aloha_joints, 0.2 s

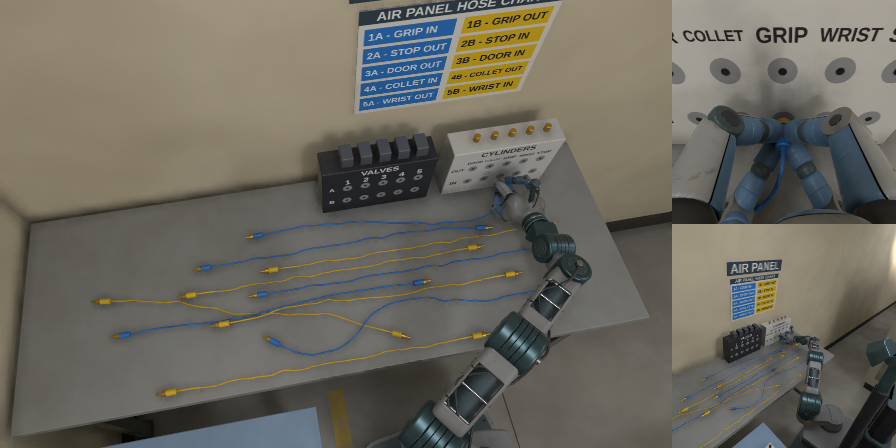R joints -39 102 51 57 -50 13 121, 695 -338 59, 90 -14 -41, -39 -65 -65, 8, tips 0 -14 154, 13 0 154, 0 13 154, -15 0 154. Torso joints 380. Base. Camera 176 332 1226, 43 -16 -89, -33 -94 1
[-0.675, 1.773, 0.886, 0.995, -0.866, 0.228, 2.109, 0.05, 0.000, -0.014, 0.154, 0.013, 0.000, 0.154, 0.000, 0.013, 0.154, -0.015, 0.000, 0.154, 0.380, 0.000, 0.000, 0.000]

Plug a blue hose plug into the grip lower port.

[-0.658, 1.744, 0.894, 0.979, -0.856, 0.226, 2.115, 0.00, 0.000, -0.001, 0.146, -0.011, 0.000, 0.138, 0.000, -0.010, 0.139, 0.008, 0.000, 0.139, 0.381, 0.000, 0.000, 0.000]
